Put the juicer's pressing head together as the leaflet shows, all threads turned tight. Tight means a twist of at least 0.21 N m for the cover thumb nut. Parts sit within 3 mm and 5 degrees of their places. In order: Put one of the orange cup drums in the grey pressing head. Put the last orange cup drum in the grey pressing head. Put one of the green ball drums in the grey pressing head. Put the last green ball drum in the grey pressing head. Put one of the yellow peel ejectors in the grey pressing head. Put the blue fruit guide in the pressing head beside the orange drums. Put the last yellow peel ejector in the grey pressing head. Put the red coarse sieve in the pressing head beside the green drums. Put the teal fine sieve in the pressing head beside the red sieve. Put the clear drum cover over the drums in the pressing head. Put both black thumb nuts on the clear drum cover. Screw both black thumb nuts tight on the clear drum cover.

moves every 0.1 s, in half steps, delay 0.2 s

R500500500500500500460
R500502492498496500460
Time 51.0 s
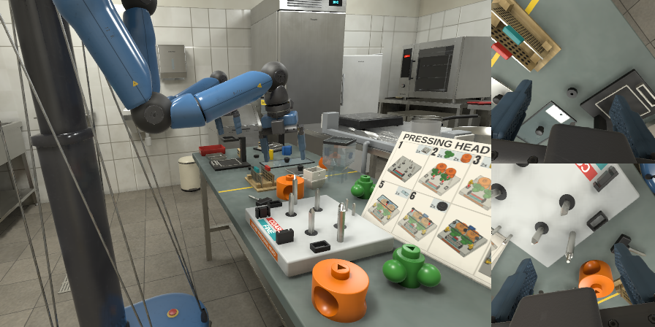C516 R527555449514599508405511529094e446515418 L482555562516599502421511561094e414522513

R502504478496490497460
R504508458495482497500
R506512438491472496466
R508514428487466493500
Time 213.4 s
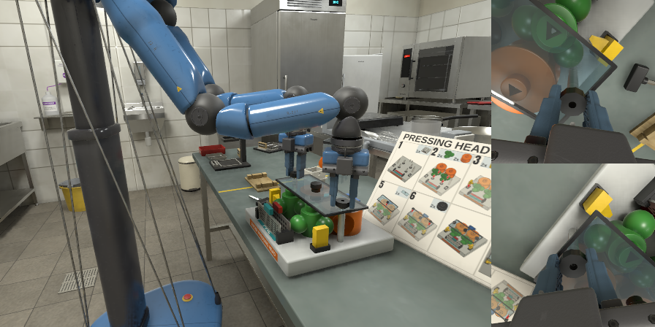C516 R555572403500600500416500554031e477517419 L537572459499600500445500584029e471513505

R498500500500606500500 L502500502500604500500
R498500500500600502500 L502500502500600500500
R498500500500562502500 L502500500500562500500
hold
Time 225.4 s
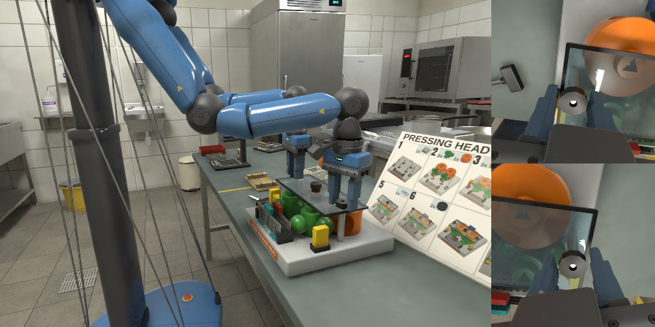C516 R555572403499600500559500419032e477517419 L537572459500600500528500404030e471513505

hold
R500498500500508498500 L498500500500508500500
R500498500500542498500 L498500500500542500500
R500498500498576500500 L498500500500578500500
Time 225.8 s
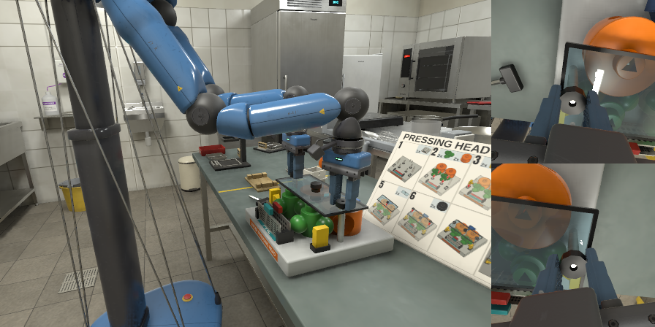C516 R555572403500600500557500418031e477517419 L537572460500600500526500403029e471513505

R500498500498590500500 L498500502500594500500
R500498500500594500500 L498500502500598500500
R500498500498596500500 L498500502500598500500
R500498500498596500500 L498500502500598500500
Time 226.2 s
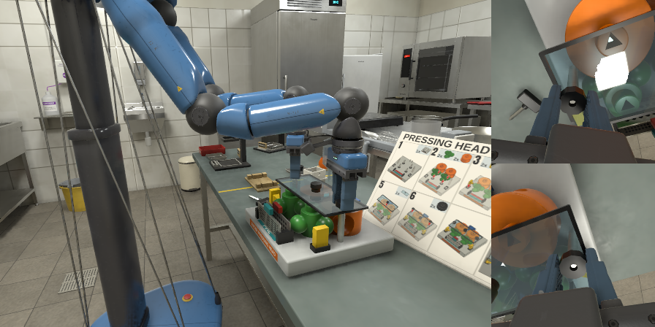C516 R555572403499600500497500400031e477517419 L537572459500600500461500408029e471513505

R500498500498596500500 L498500502500598500500
R500500500498596500500 L498500502500598500500
R500500500498594500500 L498500502500598500500
R500500500498594500500 L500500502500600500500
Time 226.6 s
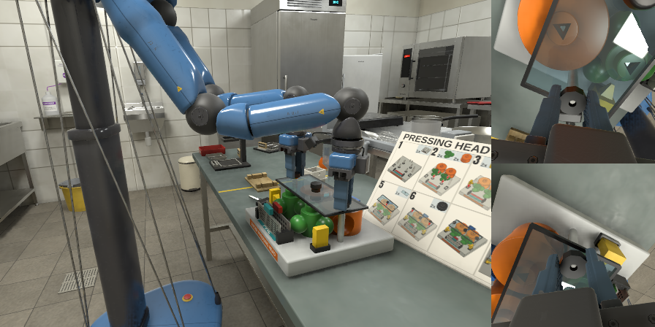C516 R555572403500600500431500428031e477517419 L537572459500600499409500459029e471513505

R500500500500596500500 L500500502500600500500
R500500500500596500500 L500500502500598500500
R500500500500596500500 L500500502500598498500
R500500500500592500500 L500500502500594498500
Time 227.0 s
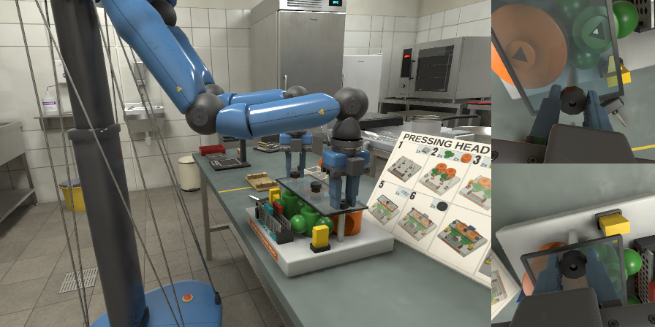C516 R555572403500600500402500483031e477517419 L537572459500600499403500524029e471513505

R500500500500576500500 L500500502500578500500
R500500500500558500500 L500500502500560500500
R500500500500534500500 L500500502500534500500
R500498500500514500500 L498500500
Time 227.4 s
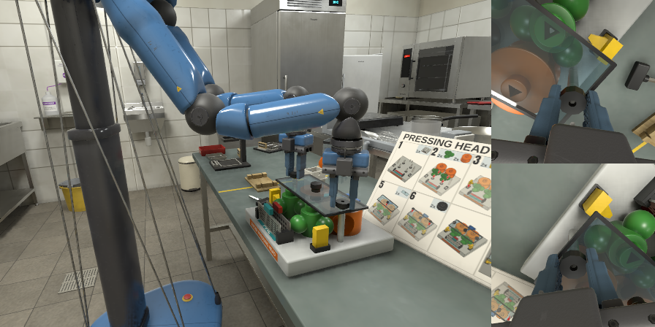C516 R555572403500600500409500542032e477517419 L537572460500600500435500576030e471513505

L498500500500504500500
hold
R500498500500504500500
R500498500500516500500
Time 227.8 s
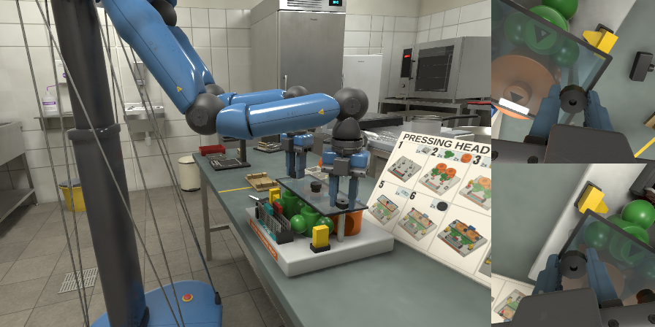C516 R555572403500600500414500551031e477517419 L537572460500600500442500582031e471513505

R500498500500530500500
R500500500500542500500
R500500500500548500500
R502500502500532500500
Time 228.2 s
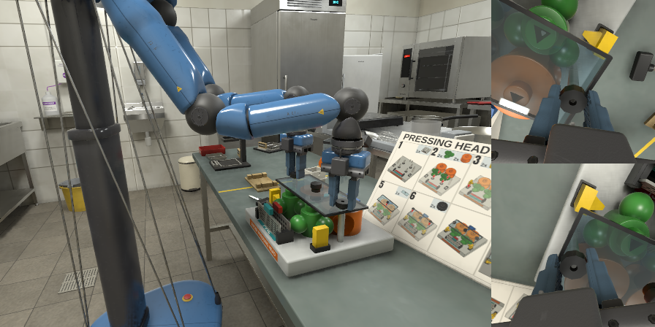C516 R555572403500600500426500567031e477517419 L537572460500600500443500582031e471513505

hold
hold
R500500500500514500490
R500500500500530500500
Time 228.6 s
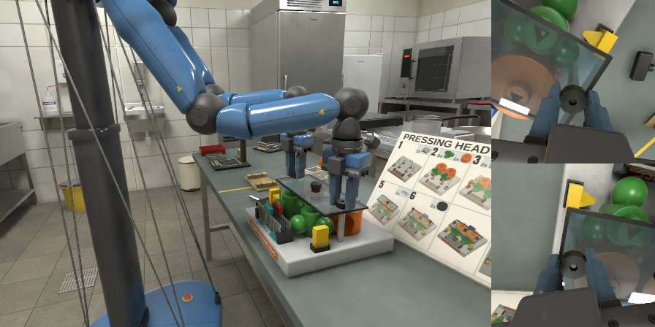C516 R555572403499600500436499577029e477517419 L537572460500600500443500582031e471513505

R500500500500544500500
R500500500498548500500
R500500500498532500500
R500500500500514500490
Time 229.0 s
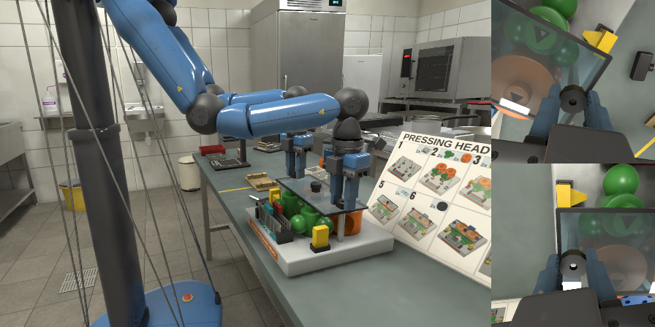C516 R555572403500600500459500591031e477517419 L537572460500600500443500582031e471513505

hold
hold
hold
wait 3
R498498500500502500513 L496500500500502500513
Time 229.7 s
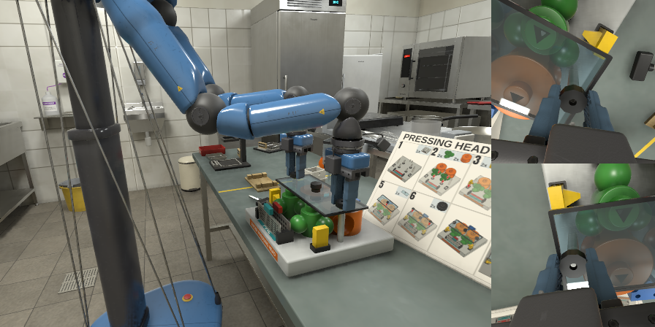C516 R555572403499600500464500593031e477517419 L537572460500600500443500582031e471513505

hold
hold
R498500500
hold
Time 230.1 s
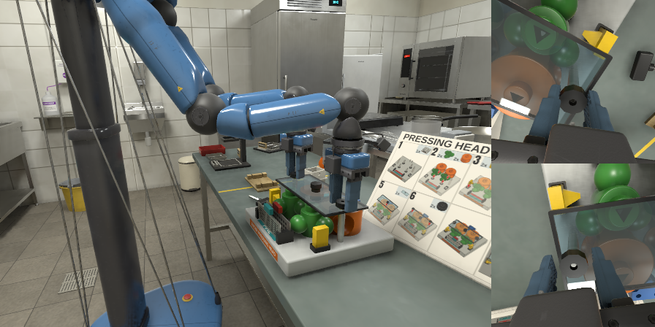C516 R555572403499600500465500594044e477517419 L537572460500600500443500582036e471513505

hold
R500496500 L502496500
R500482500 L502482500
R498464500500500498500 L500464502
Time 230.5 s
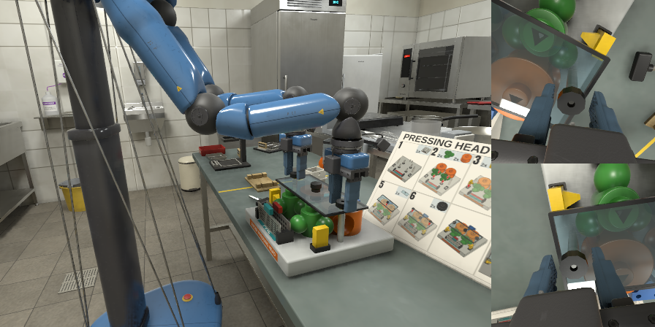C516 R555572403499600500465500594044e477517419 L537572460500600500444500583044e471513505

R488446496498500490500 L490446514496500492500
R472434491495500484500 L477436529491500484500
R458434489493500476500 L465438543487500478500
R452442486491500470500 L456444553483500473500
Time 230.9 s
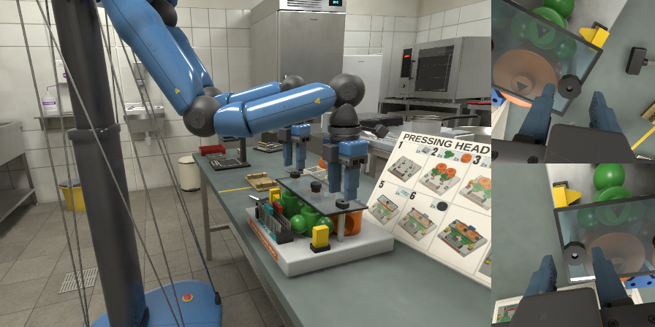C516 R553563402505600499465503594044e475519419 L536563461504600497444505583044e469515507

R454452486491500470500 L458452553483500475500
R460460489493500476500 L467458543487500478500
R472472491495500482500 L477470529491498484500
R484482491496500488500 L485482520494498490500
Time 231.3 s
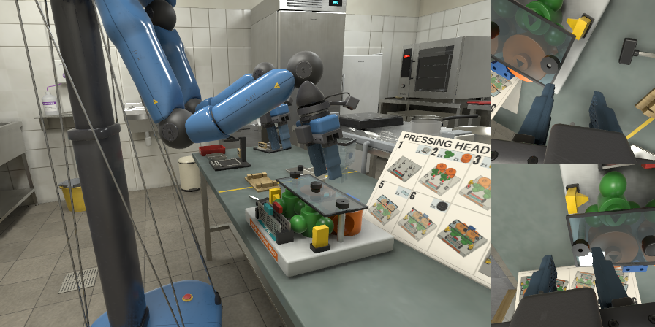C516 R542550400528596492467517593044e456527422 L526550473525596484447527580044e450527521

R494492496 L496492510498500496500
L500498502
hold
hold
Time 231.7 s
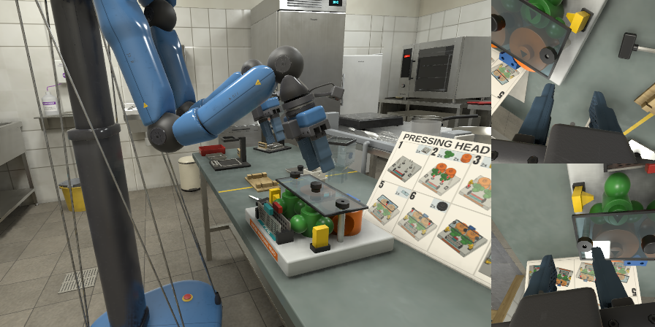C516 R540548399533594491468520593044e452528422 L524547476529594482448531579044e446528524

hold
hold
hold
hold
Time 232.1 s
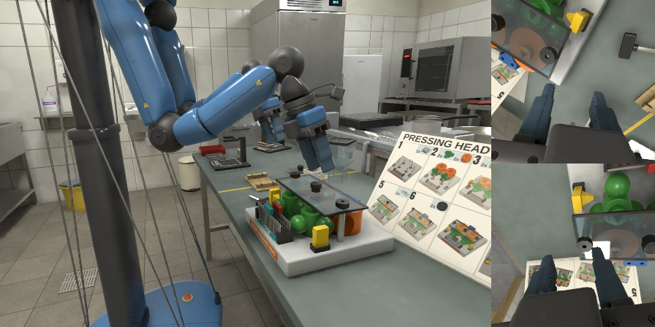C516 R541548399533594491468520593044e452528422 L524548476529594482448531579044e446528524

hold
hold
hold
hold
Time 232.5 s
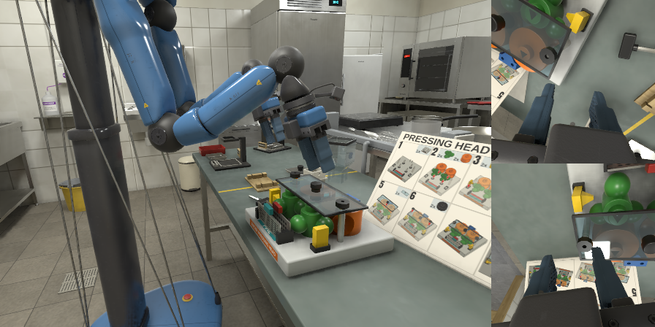C516 R541548399533594491468520593044e452528422 L524548476529594482448531579044e446528524

done
